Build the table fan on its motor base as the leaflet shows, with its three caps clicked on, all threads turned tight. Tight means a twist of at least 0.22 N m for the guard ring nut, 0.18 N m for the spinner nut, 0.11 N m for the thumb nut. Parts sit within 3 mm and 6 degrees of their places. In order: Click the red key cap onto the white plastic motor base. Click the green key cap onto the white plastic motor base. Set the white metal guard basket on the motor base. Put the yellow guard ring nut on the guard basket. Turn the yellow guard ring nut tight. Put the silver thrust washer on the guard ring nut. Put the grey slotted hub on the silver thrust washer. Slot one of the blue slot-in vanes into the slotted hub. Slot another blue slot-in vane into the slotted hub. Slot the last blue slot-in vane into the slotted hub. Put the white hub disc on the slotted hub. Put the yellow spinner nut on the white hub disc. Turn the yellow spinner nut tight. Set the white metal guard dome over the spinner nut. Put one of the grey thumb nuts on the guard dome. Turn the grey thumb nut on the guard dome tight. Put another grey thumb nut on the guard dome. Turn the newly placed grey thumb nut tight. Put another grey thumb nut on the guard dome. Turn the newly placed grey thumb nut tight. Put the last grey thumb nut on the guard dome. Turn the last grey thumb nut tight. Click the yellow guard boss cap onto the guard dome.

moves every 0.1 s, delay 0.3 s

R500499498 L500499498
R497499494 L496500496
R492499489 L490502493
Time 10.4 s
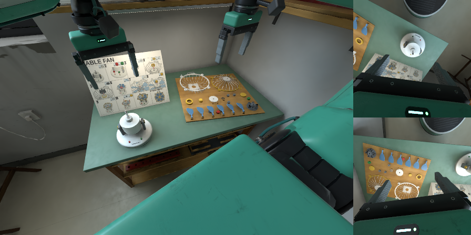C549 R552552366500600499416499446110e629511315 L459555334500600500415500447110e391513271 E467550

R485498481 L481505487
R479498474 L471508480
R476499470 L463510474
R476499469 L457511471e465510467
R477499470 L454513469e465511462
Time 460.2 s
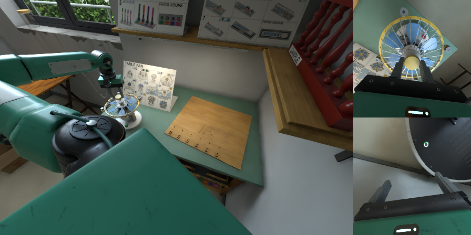C548 R532761153499600501492499600110e510621124 L420619394500600500400500490038e372541317 E546549

hold
L500504499
L500509499
L501509499
L501506500
L501505499
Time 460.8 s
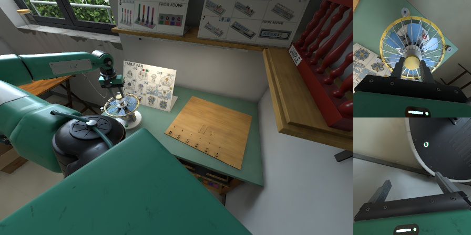C548 R532761153499600501492499600110e510621124 L420620394500600500400500490038e373541318 E546549

L501505499
L501505499
L501507500
L501507499
hold
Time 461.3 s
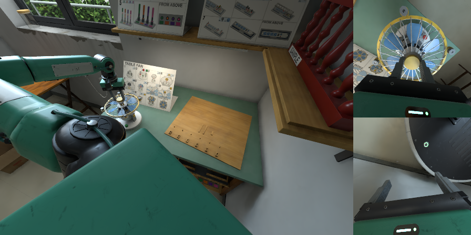C548 R531761153499600501492499600110e510621125 L420623394500600501400500490038e373541318 E546549

hold
L501503499
L501500499499501500512
L501499499
L502499499500500500500
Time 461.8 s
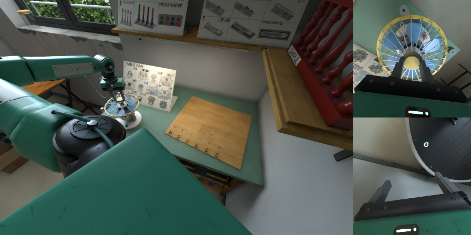C548 R531761153499600501492499600110e509621125 L420623395500600501400500490038e373541319 E546549

L502498499
L501497500
L501492500
L501485499e498502496
L502476497e497501493
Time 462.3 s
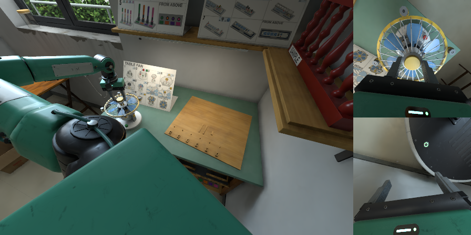C548 R531761153499600501492499600110e510621124 L420623394500600500400500491050e373541318 E546549

L503469495e497499492
L504466489
L506467484
L509471479
L509475478
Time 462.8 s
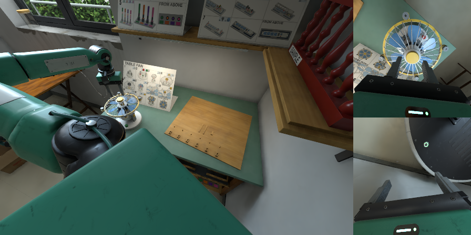C548 R532760153499600501492499600110e510621124 L421610392500600501400500491050e371540314 E546549

L507482483
L505489489
L503494495
hold
hold
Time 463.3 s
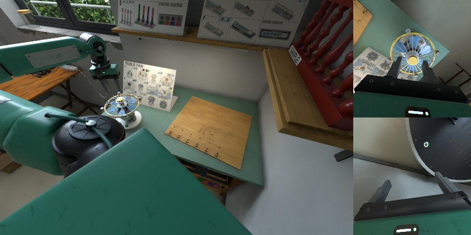C548 R531761153499600501492499600110e510621124 L424598383500600501400500491050e370537307 E546549

hold
hold
hold
hold
hold
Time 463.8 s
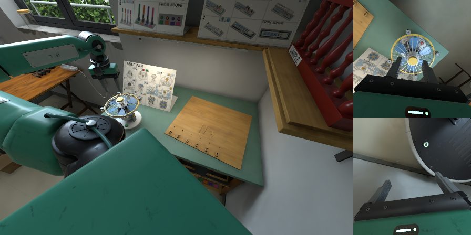C548 R531760153499600501492499600110e510621124 L424598382500600500400500491050e370537307 E546549

hold
hold
hold
hold
hold
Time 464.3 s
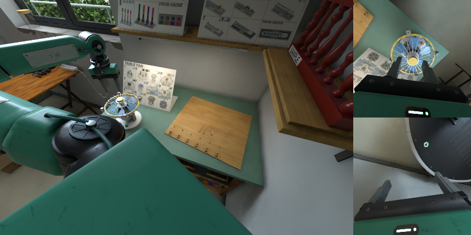C548 R531761153499600501492499600110e510621124 L424598382500600500400500491050e370537307 E546549

done
